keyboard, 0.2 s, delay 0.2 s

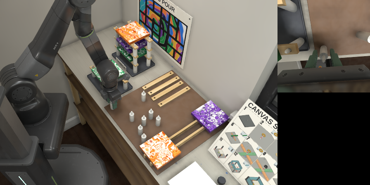R -125 1074 797, 0 100 0, 59 0 -81, 35. Base. Camera 1919, 0 78 63, 100 0 0

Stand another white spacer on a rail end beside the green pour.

> d1 s1 x35
